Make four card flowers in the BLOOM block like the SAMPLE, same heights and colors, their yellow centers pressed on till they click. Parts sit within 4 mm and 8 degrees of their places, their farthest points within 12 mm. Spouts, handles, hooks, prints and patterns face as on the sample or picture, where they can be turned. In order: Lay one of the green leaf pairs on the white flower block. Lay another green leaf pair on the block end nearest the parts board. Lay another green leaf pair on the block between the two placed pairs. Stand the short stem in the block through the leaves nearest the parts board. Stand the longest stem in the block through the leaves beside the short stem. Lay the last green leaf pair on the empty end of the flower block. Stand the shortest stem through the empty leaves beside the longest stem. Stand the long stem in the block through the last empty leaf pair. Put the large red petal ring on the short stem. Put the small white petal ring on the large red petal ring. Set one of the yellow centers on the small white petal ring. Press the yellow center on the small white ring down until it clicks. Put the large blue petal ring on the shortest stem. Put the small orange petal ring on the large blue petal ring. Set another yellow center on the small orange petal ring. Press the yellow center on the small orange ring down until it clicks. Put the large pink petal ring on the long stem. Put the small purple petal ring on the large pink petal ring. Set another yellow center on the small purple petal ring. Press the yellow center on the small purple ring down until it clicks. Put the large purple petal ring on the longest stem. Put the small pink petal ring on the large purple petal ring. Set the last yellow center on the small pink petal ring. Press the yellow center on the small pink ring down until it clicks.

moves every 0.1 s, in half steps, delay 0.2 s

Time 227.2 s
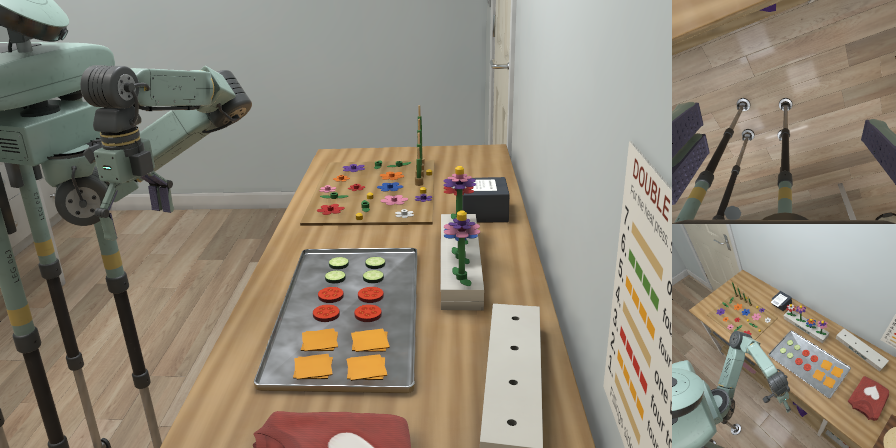C522 R406608525500600500453500412120e438573606

hold
R500494500
R500480500e500482500
R500466500e500464500
R500458500e500456500
R500466500e500462500
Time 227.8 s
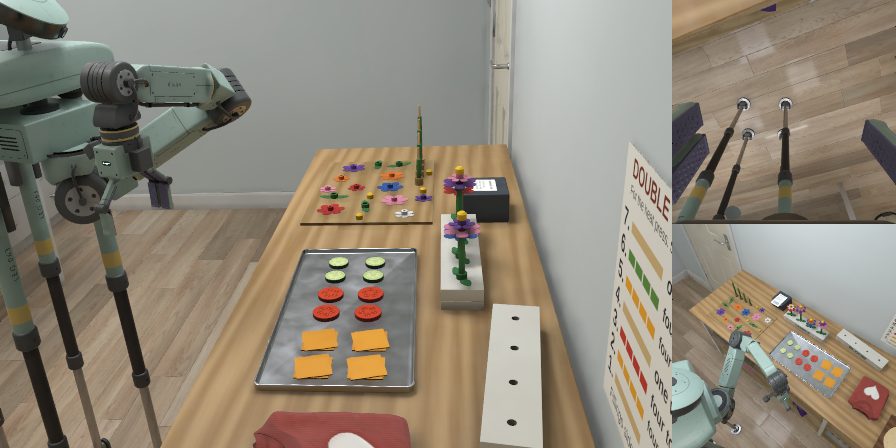C522 R406605525500600500453500412120e437572606

R500478500e500474500
hold
hold
hold
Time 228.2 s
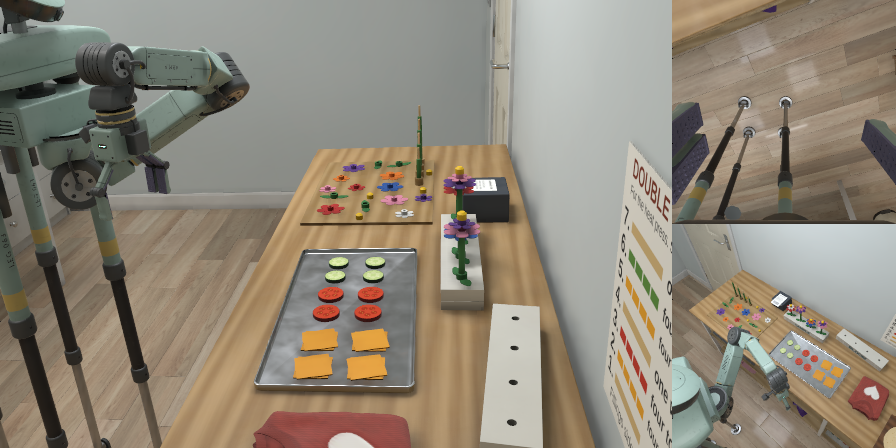C522 R406599525500600500453500412120e437564606

hold
R513504525500492500460
R530512554500484500460
R545518578500474500460
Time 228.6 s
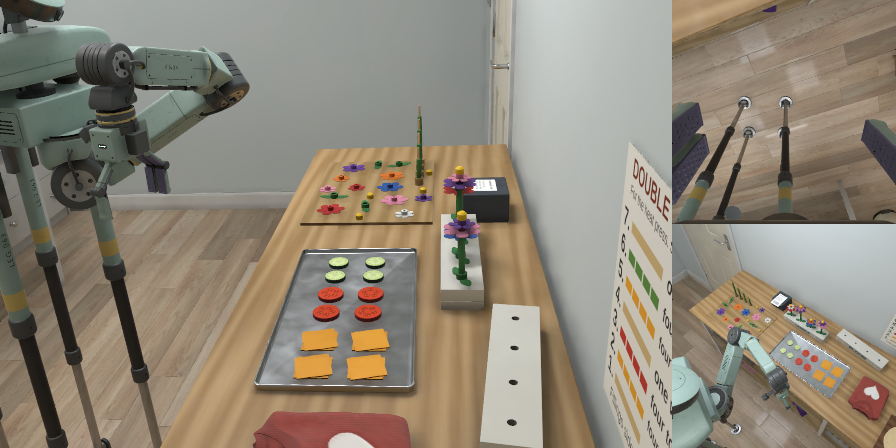C522 R406599526500600500454500411120e437564606

R552520590500470500460
R552522595500468500460e463534611
R552522595500468500460e438512616
R554522598503466501460e430508609
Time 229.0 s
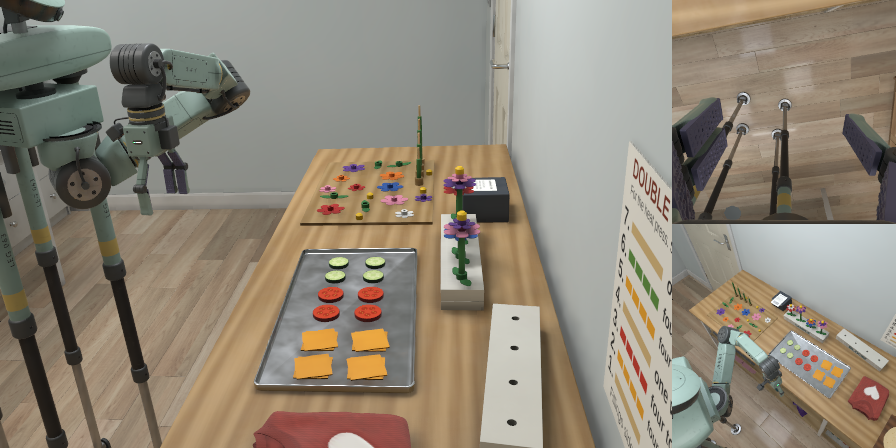C522 R416603543500600499471499404092e435571624

R553522597503466501460e425508596
R554522594502466499465e418504588
R552522595502468499500e411496578
R552520595502468499500e415496565
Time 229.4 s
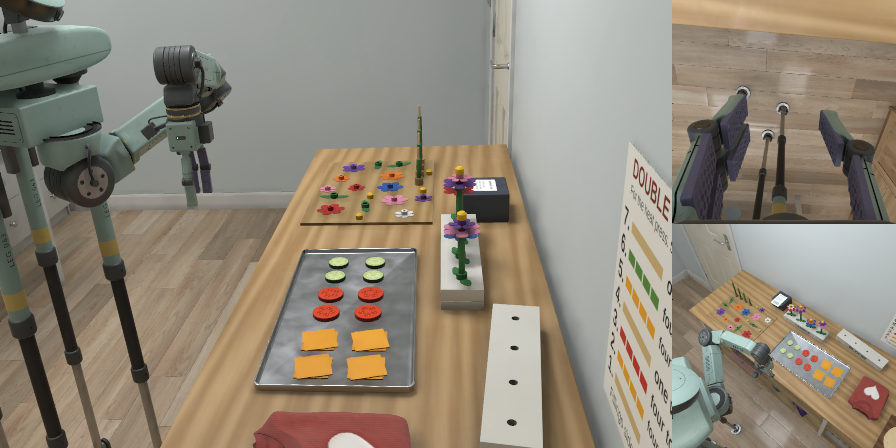C522 R429608566500600500499500400051e416574652

R554522596502466499500e425506555
R554522596500466500500e436516546
R554522594500468500500e431496536
R553522597502468499500e436492528
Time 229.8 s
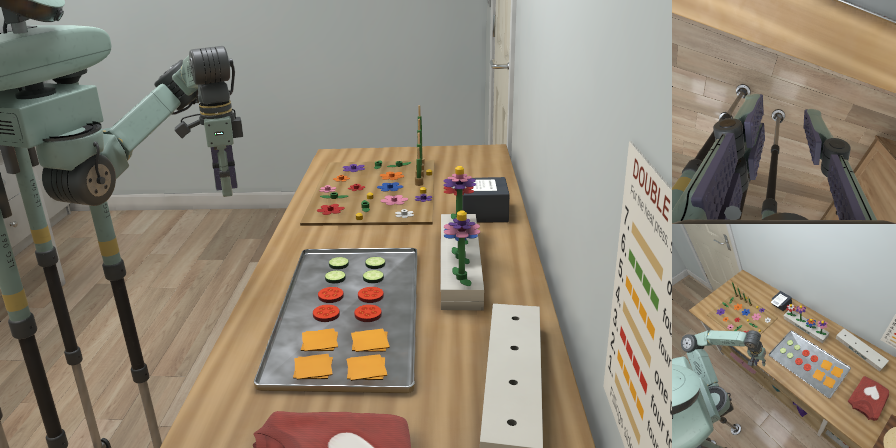C522 R440613586499600499523500403034e400576664

R553520597502468499500e451504522
R554522596502466499500
R555522597502466499500
R554522596502466499500
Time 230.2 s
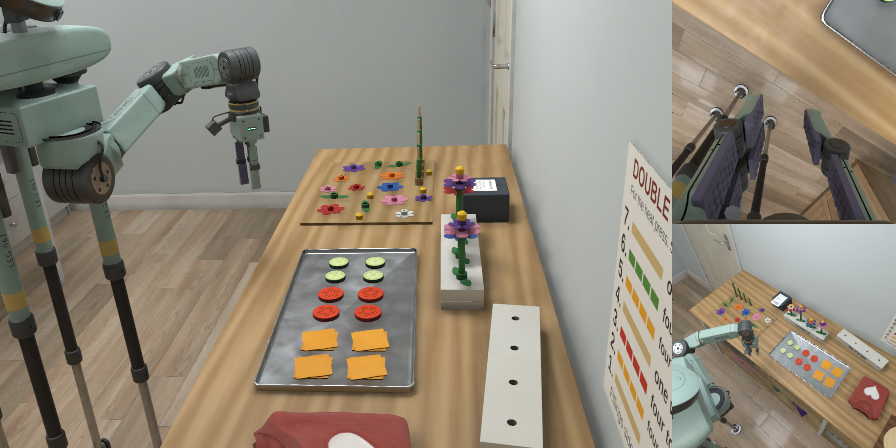C522 R450617604499600499543500410034e390576668

R554522594502468499500
R555522593502468499500
R554522591501468497500
R556522595501466497500
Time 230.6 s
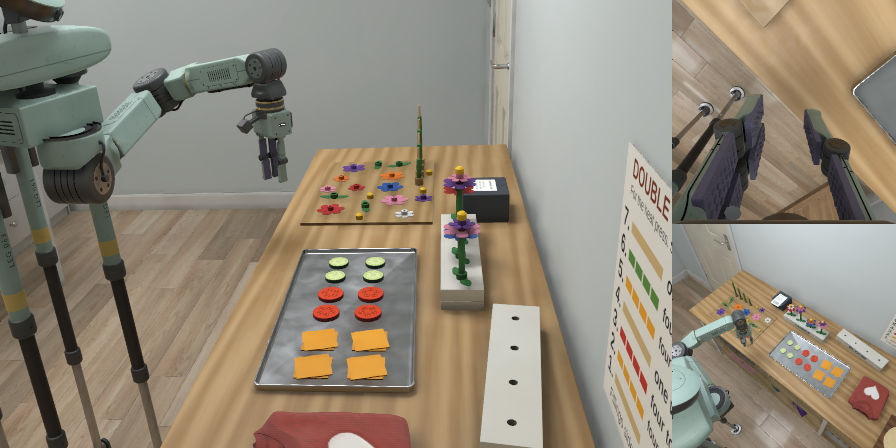C522 R462623628499600499566500425034e386581671

R556522595502466499500
R555522593502466499500
R555522593502468499500
R555522593502468499500
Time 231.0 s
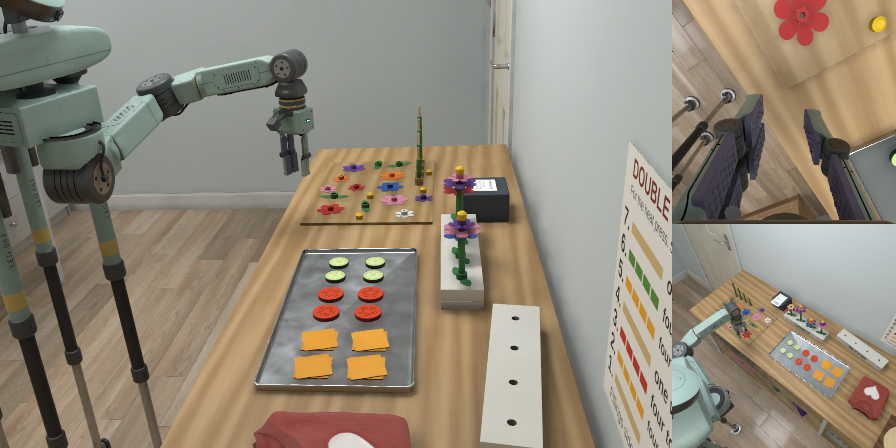C522 R472627646499600499581500441034e387583672

R558524594502466499500
R556526590502468499500
R552526583504472498500
R541528562504478498500
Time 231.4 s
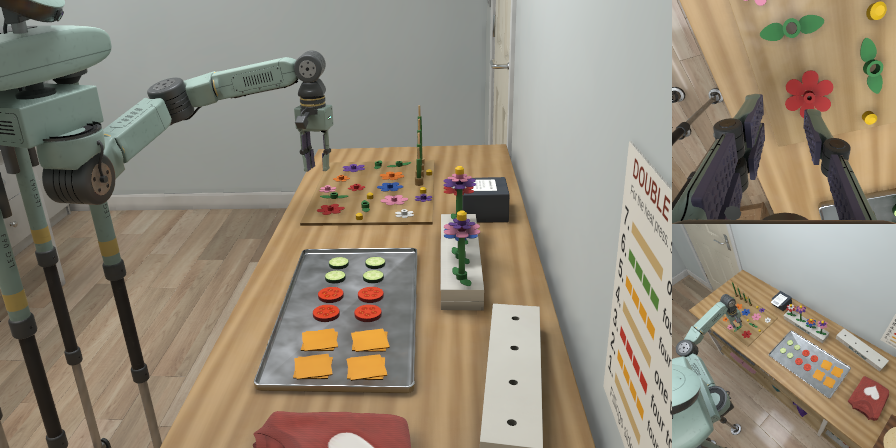C522 R485633669499600499594501465034e396586669

R528526539501486497500
R517516518
R507504505502498499500
hold
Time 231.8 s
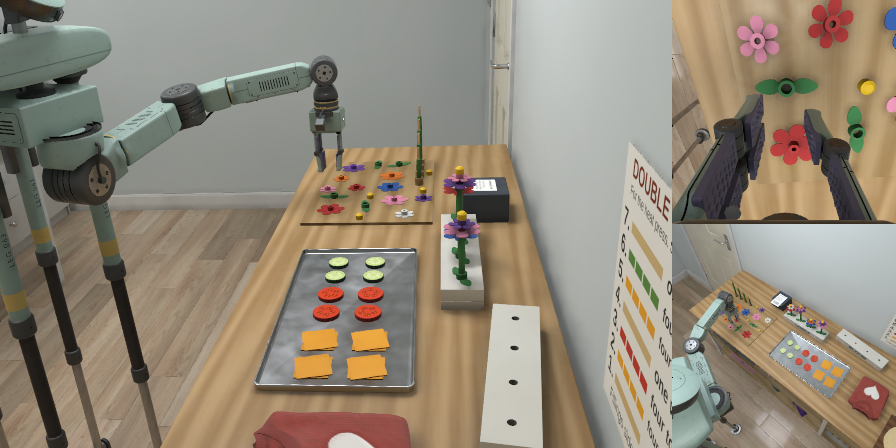C522 R490638679500600499597500476034e402589666

hold
hold
hold
R502526499
R500552500
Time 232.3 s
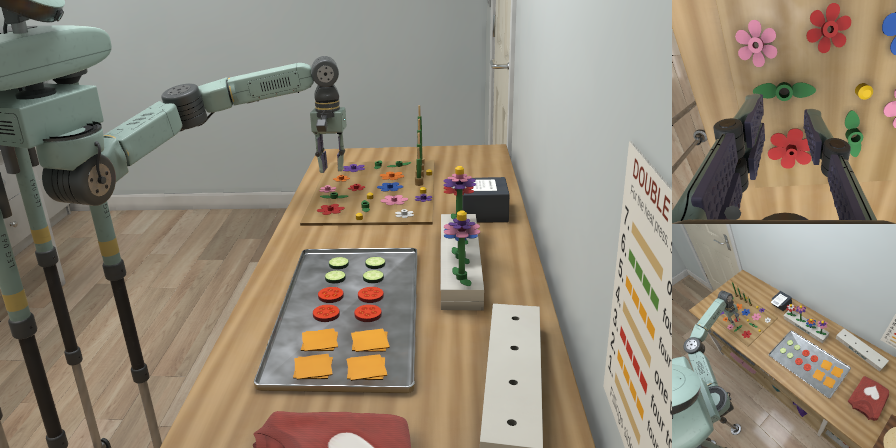C522 R491637679500600500597500477034e402589666

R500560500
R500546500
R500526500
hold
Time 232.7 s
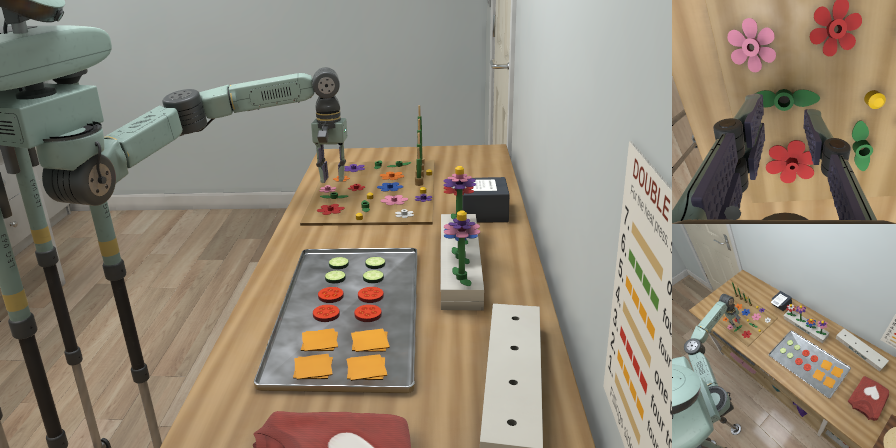C522 R491646679500600500597500477034e402593667

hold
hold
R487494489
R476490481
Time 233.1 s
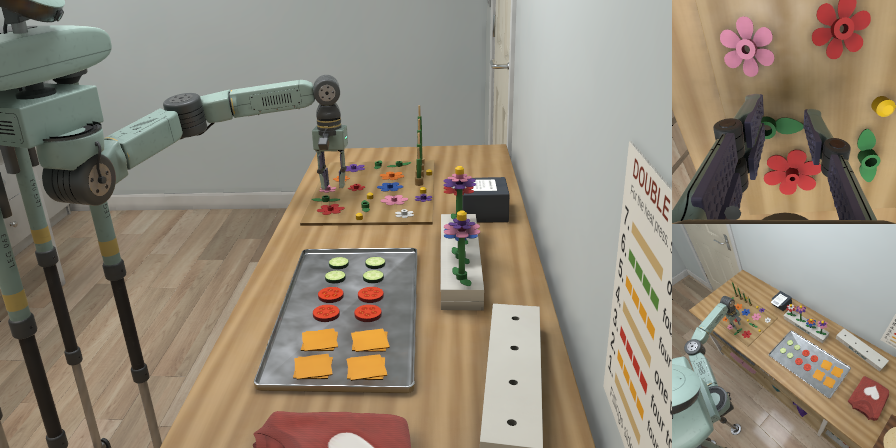C522 R491649679500600500597500477034e402595668

R473496480
R480506484
R492508490
R498504496
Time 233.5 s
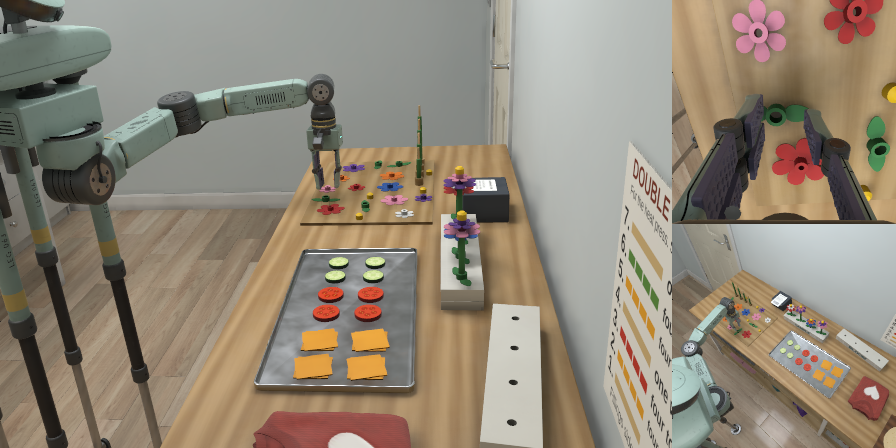C522 R487648676500600500597500477034e397594670

hold
hold
R497516499
R495530496
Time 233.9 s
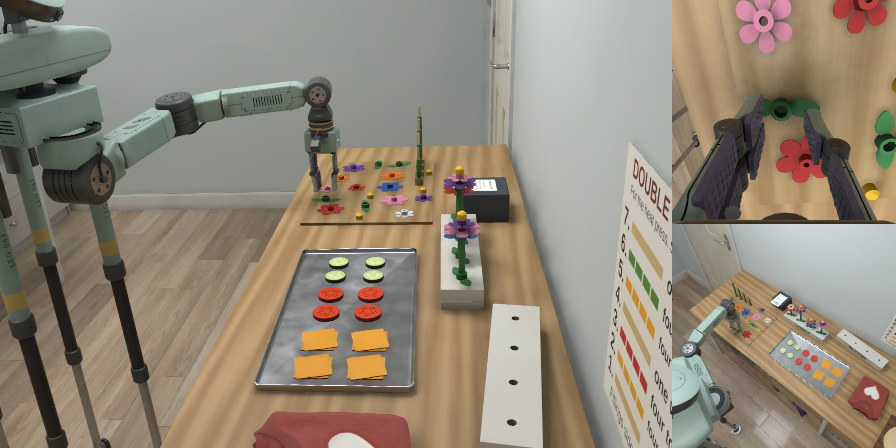C522 R486649675500600500597500477034e396594670

R496534497
R497526499
R500516500
hold
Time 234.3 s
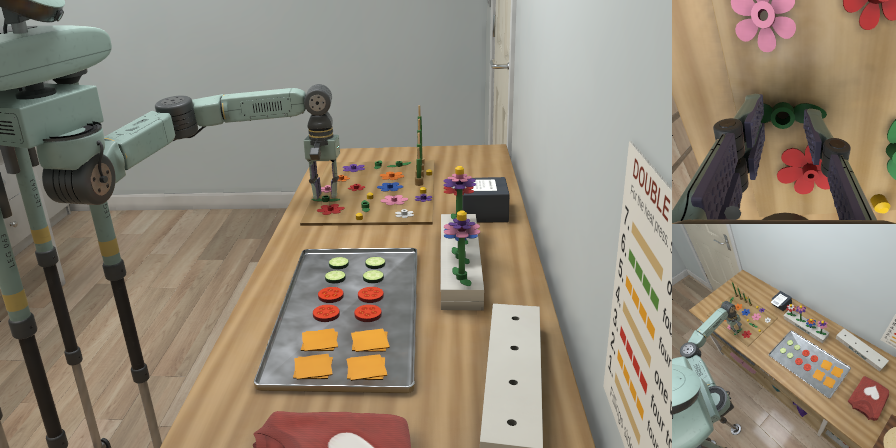C522 R485655674500600500597500477034e395597671

hold
R500498500499502498480
hold
R498500501500500500500
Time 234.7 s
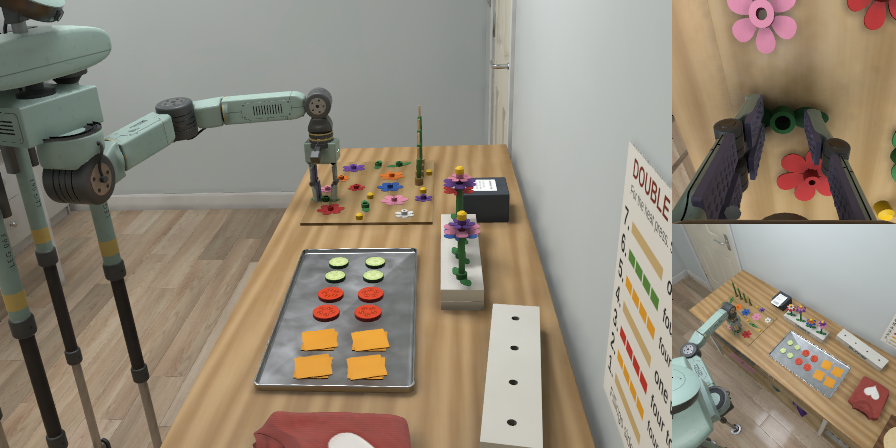C522 R485656674500600500597500477034e395598671

hold
R500500500
hold
hold
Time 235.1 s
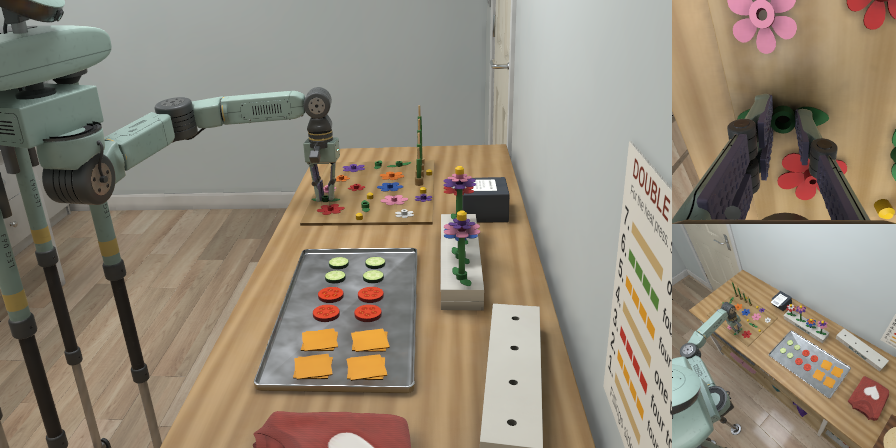C522 R485656674500600500597500476019e395598671

hold
R504472491500502500500
R511446478500506500500
R522430454500516500500
R533434434500524500500
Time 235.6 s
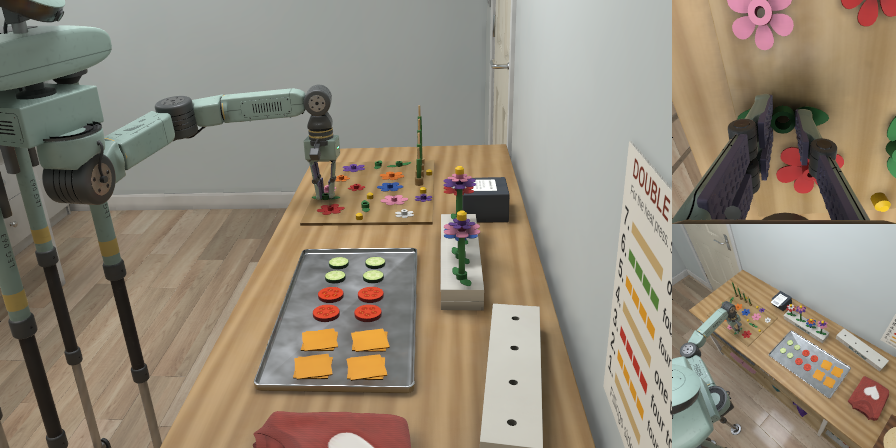C522 R486650672500600500597500474019e396595671

R541438421500530500500
R543442415500534500500
R543448413500534500500
R543448413500532500500
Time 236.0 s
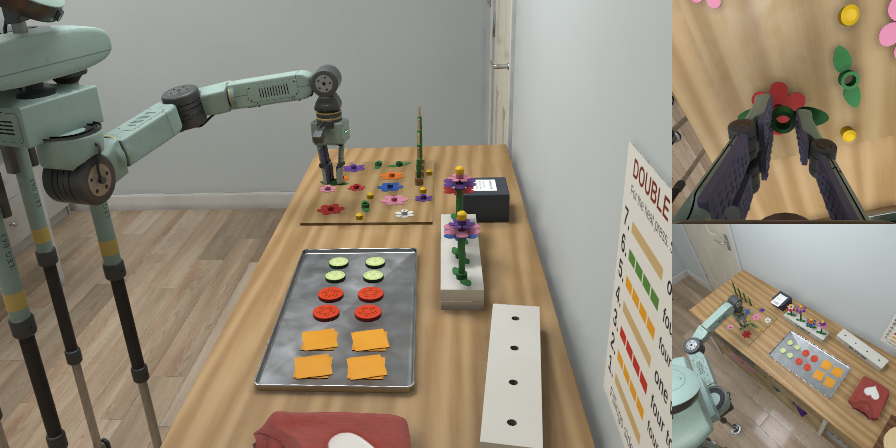C522 R494637656500600500589500454019e405588665

R543450413500532500500
R545448412500534500500
R545448412500534500500
R542450413500532500500
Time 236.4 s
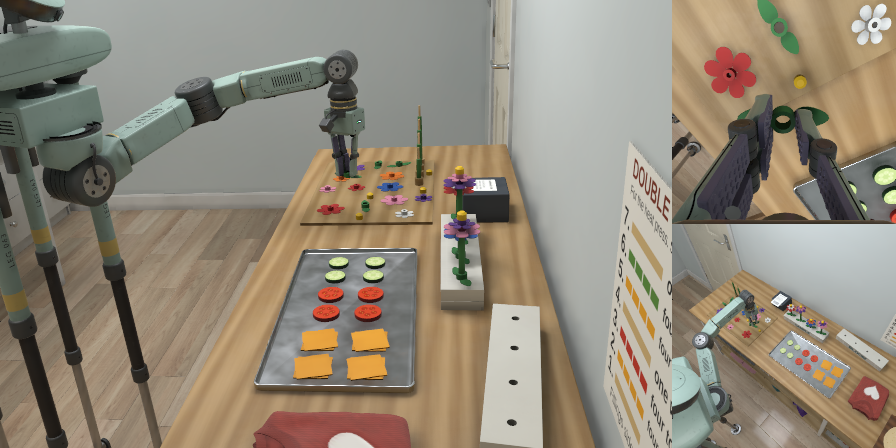C522 R502627640500600500577500436019e414584658

R543450413499534498500
R544450414499534498500
R543450415500532500500
R540454419502530499500
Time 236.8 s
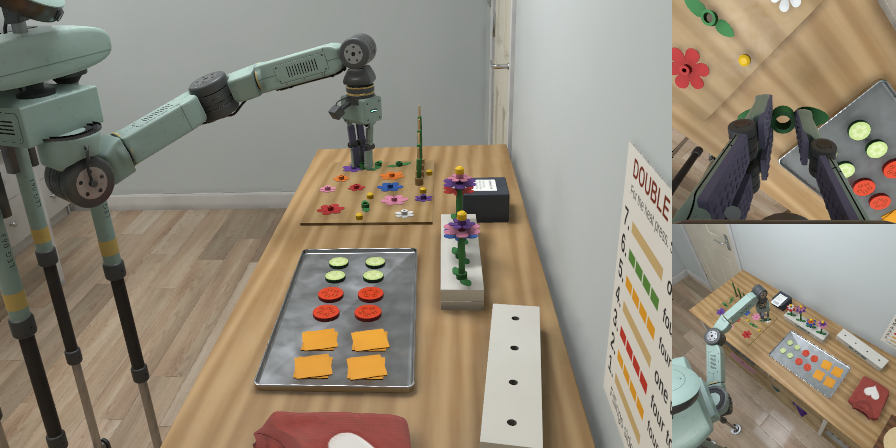C522 R513615619500600499556499417019e429578639

R532462433501524497500
R522474454501516497500
R513486477
R503496494500502500500
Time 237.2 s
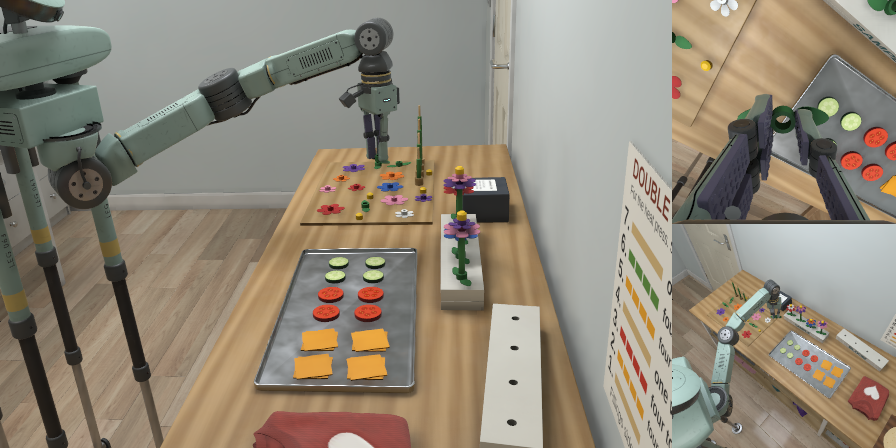C522 R520607605500600500542500409019e435575626

hold
hold
hold
B506499496
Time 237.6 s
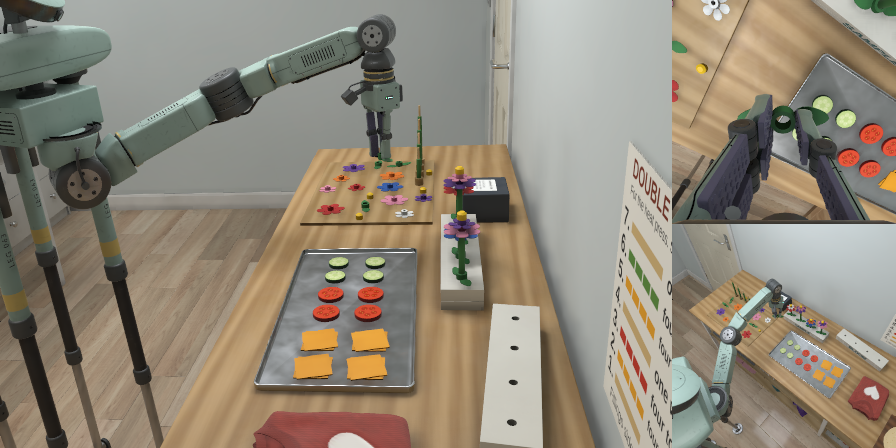C522 R520606604501600500540500408019e437574623

B516497490
B528495482
R504506495 B539492475
B548490468
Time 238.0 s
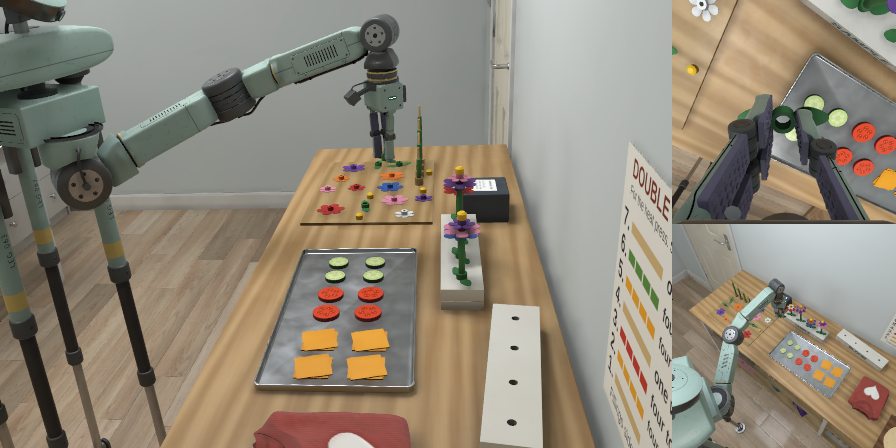C522 R523605597501600499538499408019e439574620

B555489464
B561487460
B564486458
B566486457
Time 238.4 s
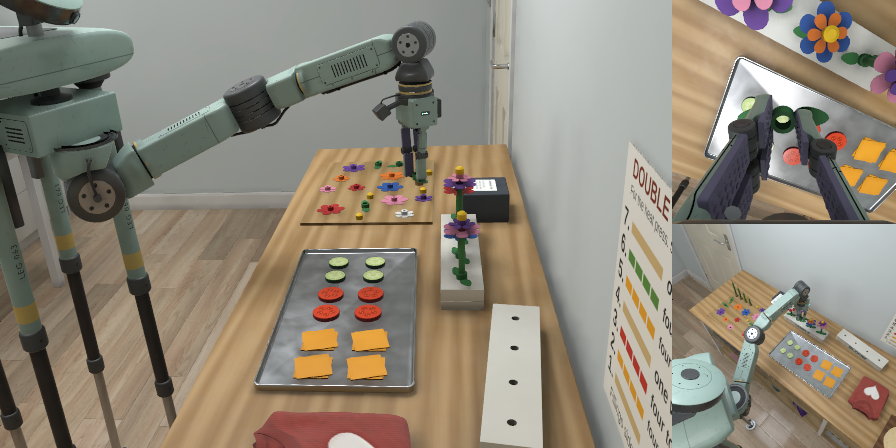C522 R539606557500600500527500404019e459574586

B566486457
B562487459
B558488461
B551489466
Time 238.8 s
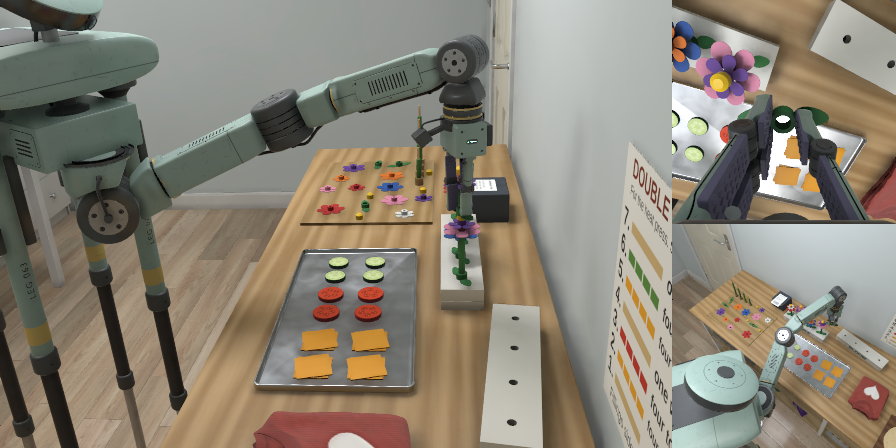C522 R550606515500600500517500401019e472574558

B542491472
B531494479
B521496486
B510498494
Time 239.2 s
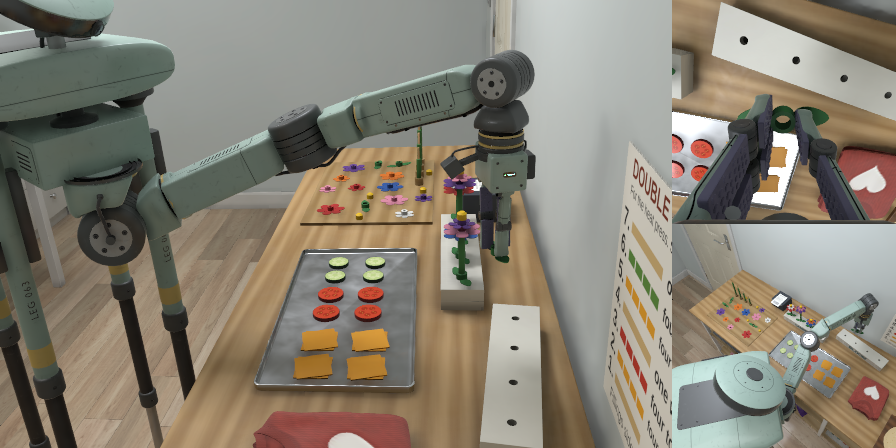C522 R556606476500600500506500400019e483574522

hold
hold
hold
hold
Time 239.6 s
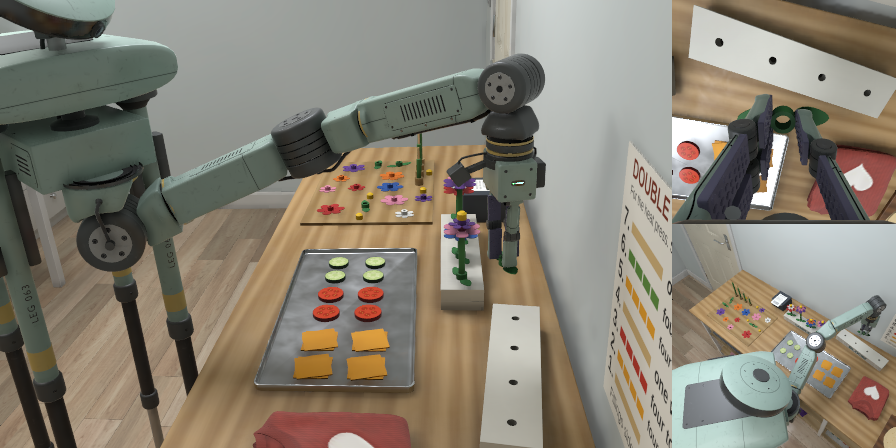C522 R556606473500600500505500400019e484574519

hold
hold
R497530499
R495564496
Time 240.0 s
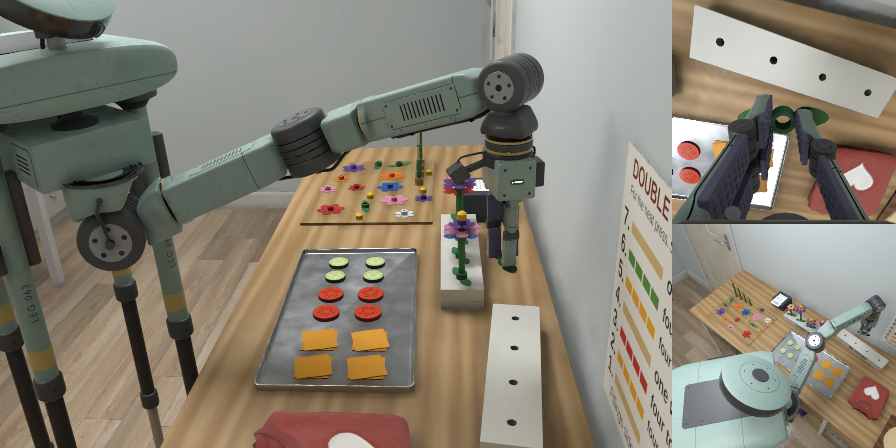C522 R556606472500600500505500400019e484574519

R496594497
R496606497
R496612497
R499604498
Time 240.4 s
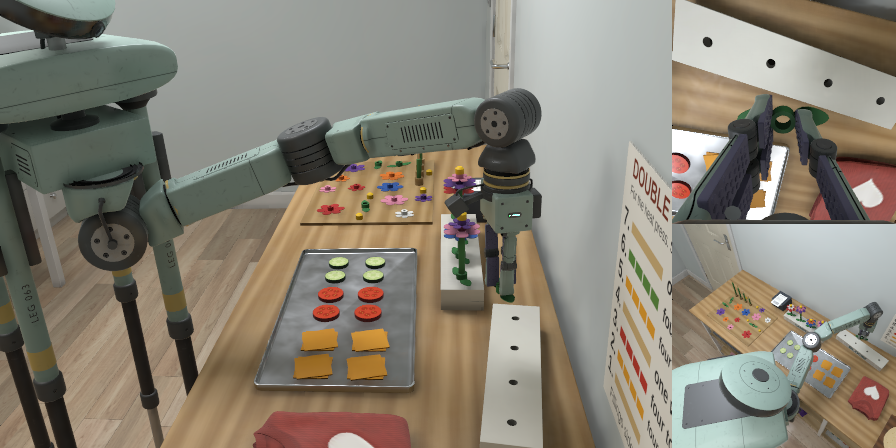C522 R555624472500600500505500400019e486583527

R500584500
R500560500
R498530501
hold
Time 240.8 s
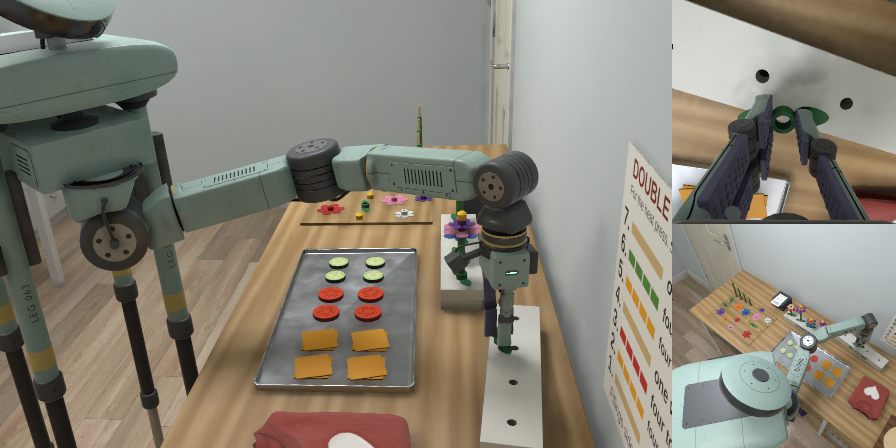C522 R555642471500600500505500400019e487592531

hold
hold
hold
R503500476
R504500452
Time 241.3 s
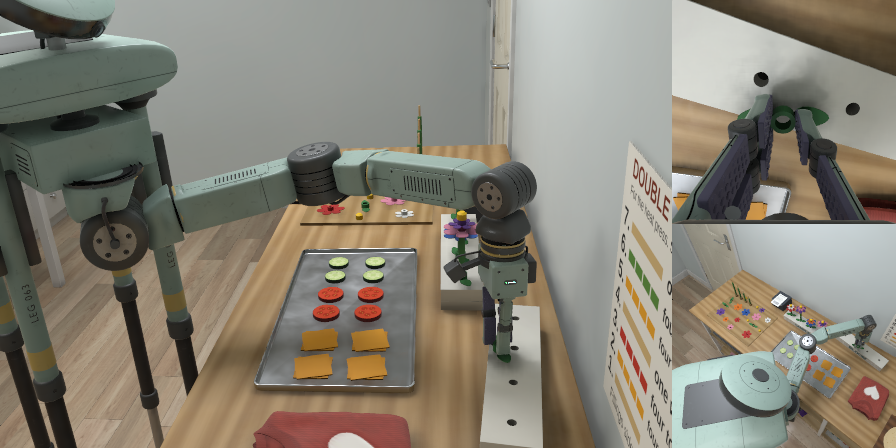C522 R555644471500600500505500400019e487592531

R506502435
R507504433
R504512445
R502520467
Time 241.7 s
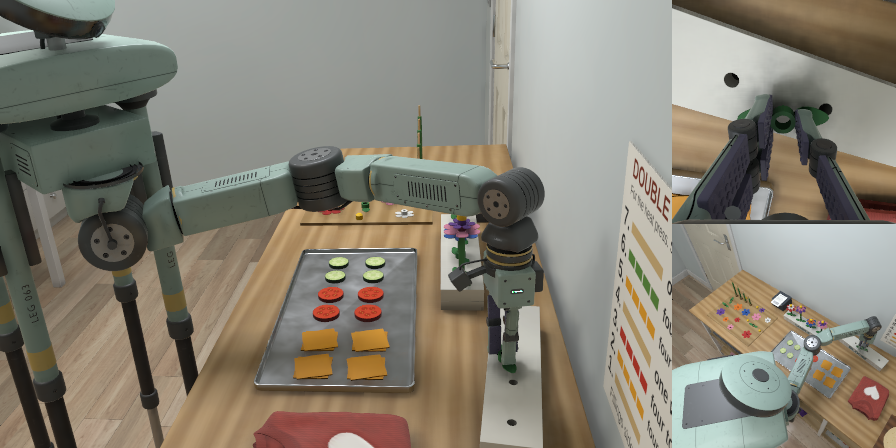C522 R556644463500600500505500400019e489592523

R502516487
hold
R500500500
R500500500500500500513
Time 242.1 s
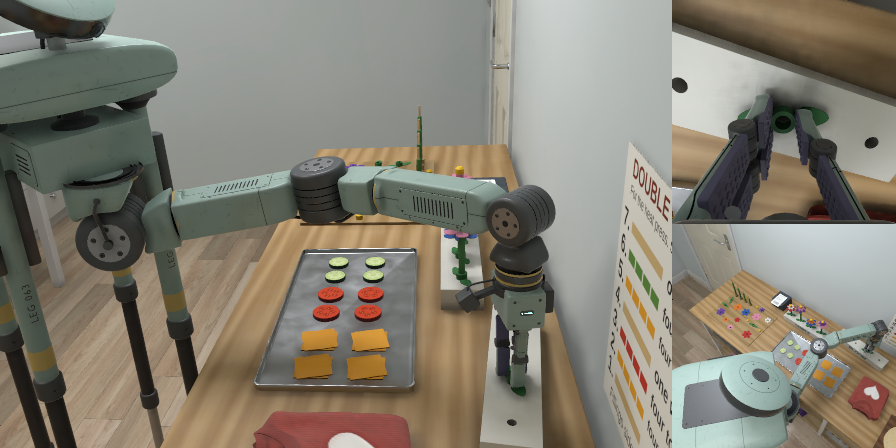C522 R556647455500600500505500400019e489594515

hold
hold
hold
hold
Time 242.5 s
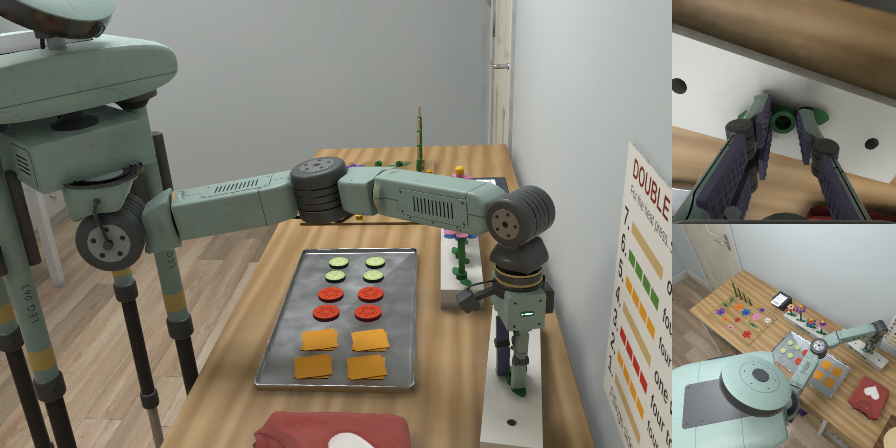C522 R556647455500600500505500400028e489594515

hold
R500468500
R500434500
R497406499500500500503
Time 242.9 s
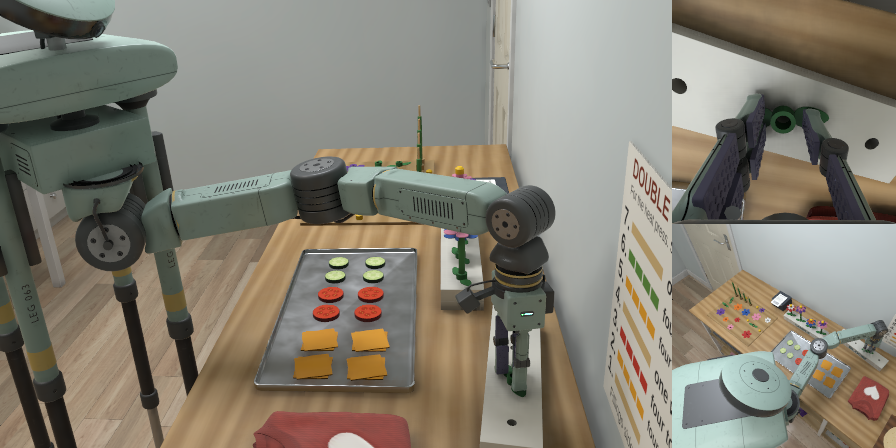C522 R556646455500600500505500400032e489594515

R496396500
R494386501500502500500
R489386504500504500500
R481392506501506502500
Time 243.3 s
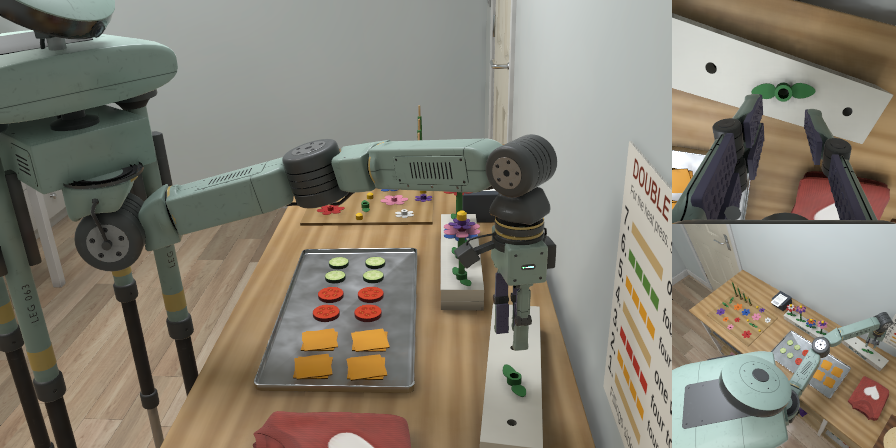C522 R556623455500600500505500400035e487582510

R474398507501508502500
R473422508500508500500
R476448506500506500500
R487474505
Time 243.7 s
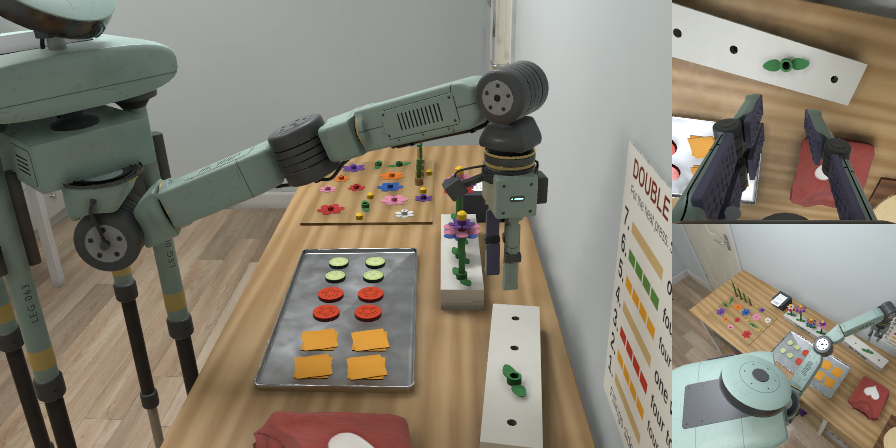C522 R551603456500600500500500400035e484574508

hold
R500500500
hold
hold
B499501504
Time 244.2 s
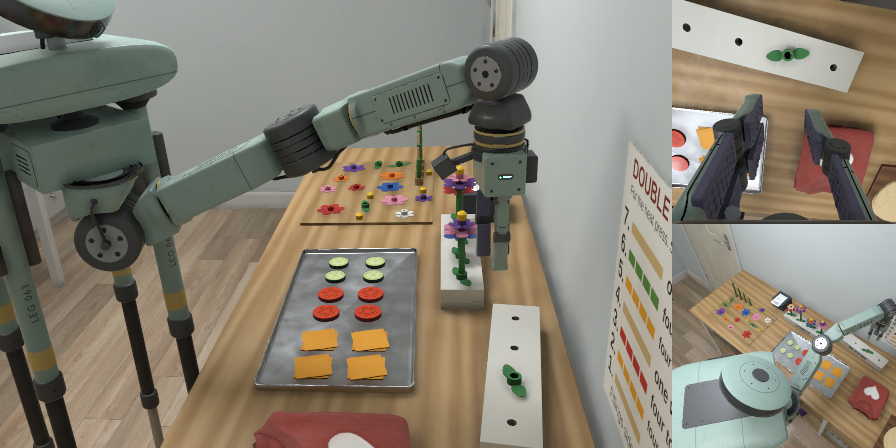C522 R549598457500600500499500400035e483570509

B497504512
B495507521
B494509530
B492512538
B491514545
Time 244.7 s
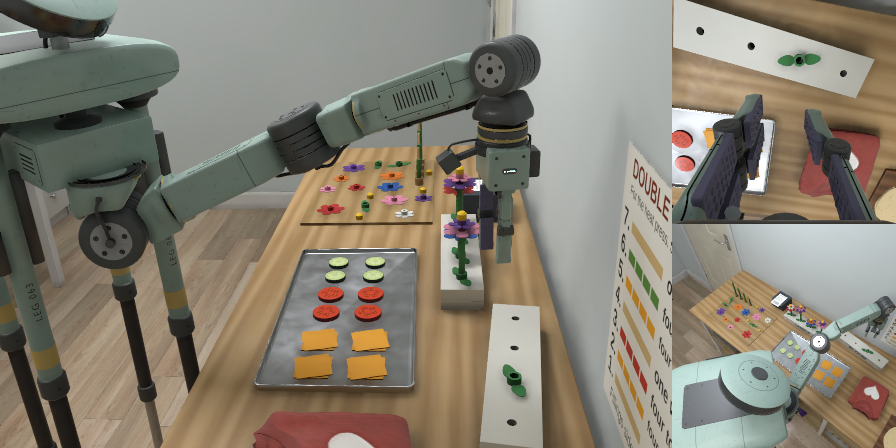C522 R552598464500600500502500400035e485570514

B489516552
B488518559
B486520565
B485521570
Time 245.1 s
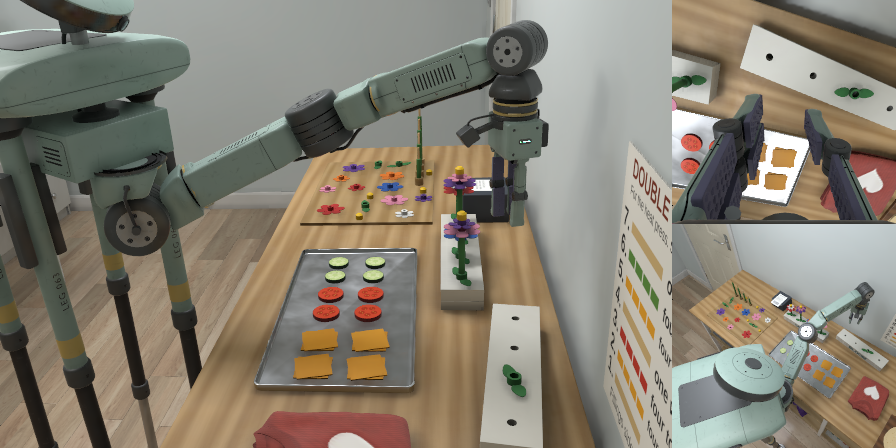C522 R566598502500600500517500401035e492570545

B484522574
B483523577
B483523579
B483524579
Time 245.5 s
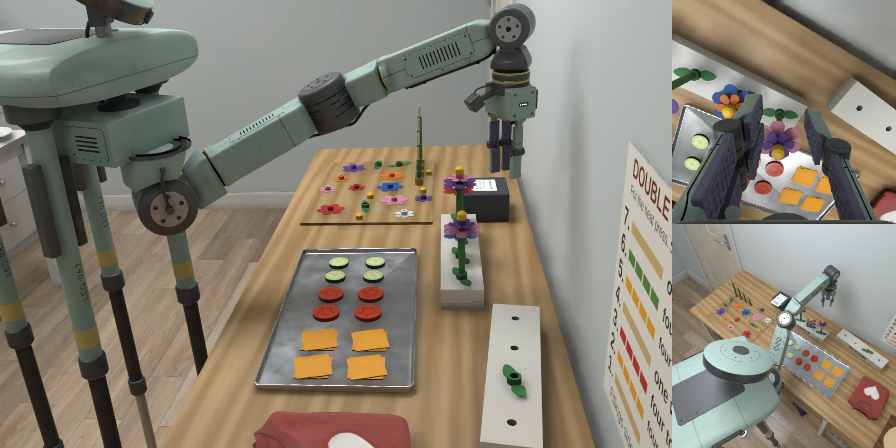C522 R575598558500600500537500407035e493570585

B482525582
B482524581
B483523580
B483523577
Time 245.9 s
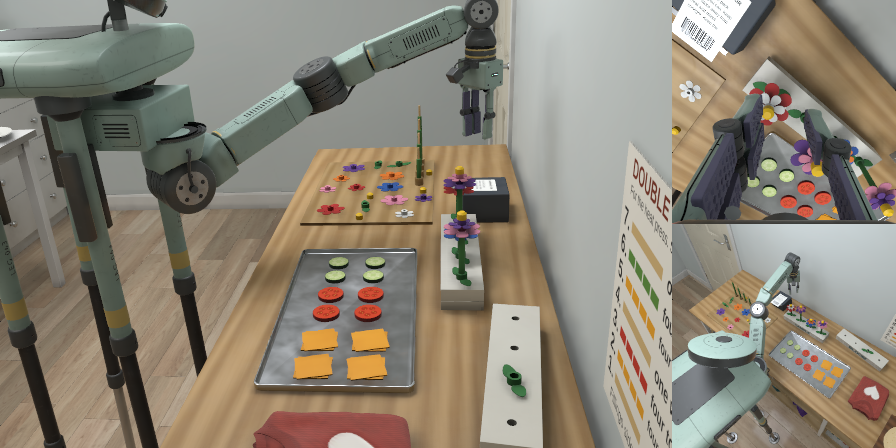C522 R572598612500600500556500417035e488570618

B484523574
B485521570
B487519564
B487518559
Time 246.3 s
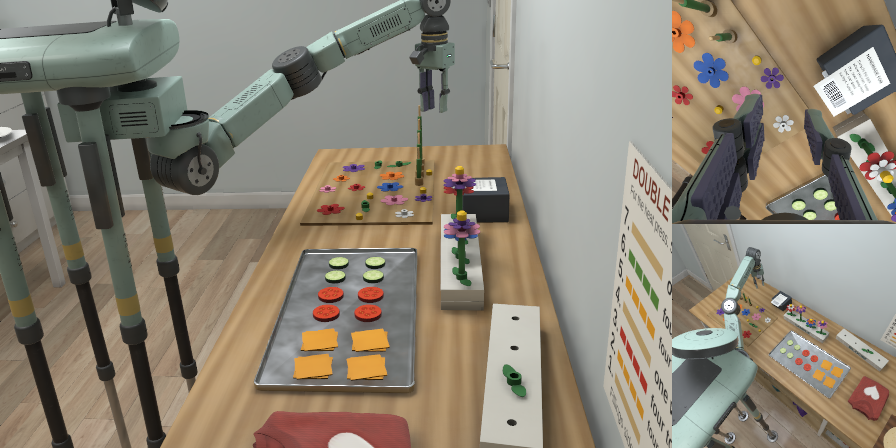C522 R553598678500600499575499434035e468570665

B489516553
B491514545
B492511538
B494509529
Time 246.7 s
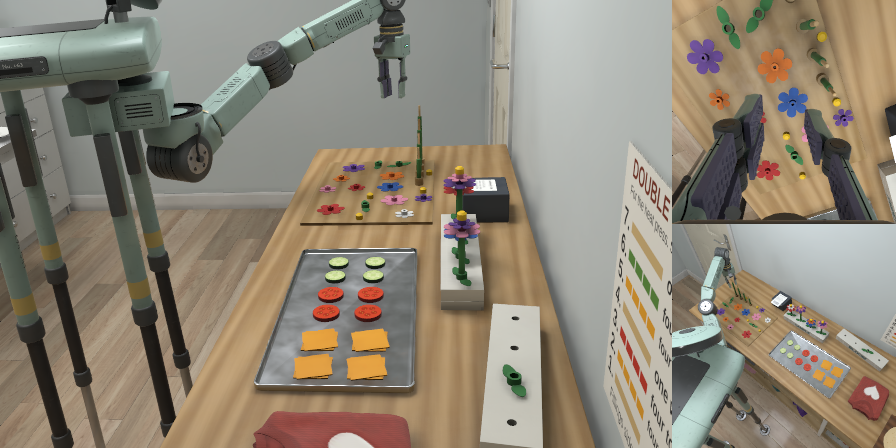C522 R534598714500600499584499446035e455570684

B496506521
B498504512
hold
hold
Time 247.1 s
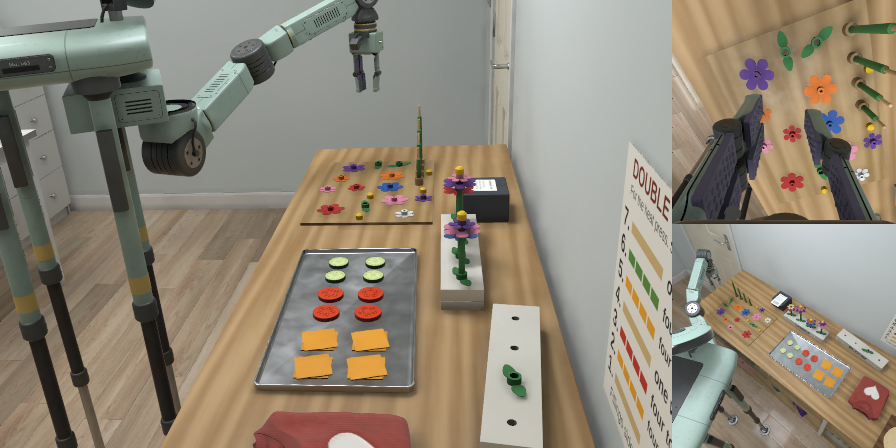C522 R519598735500600499589499455035e443570698

R502524508
R505550518
R505574527
R508586527
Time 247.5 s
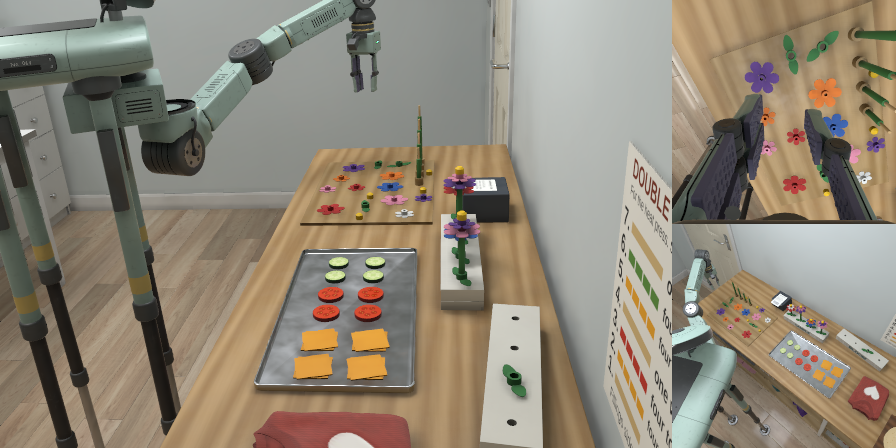C522 R519601736500600500589500455035e442573700

R506594524
R505598522
R505596518
R504596511
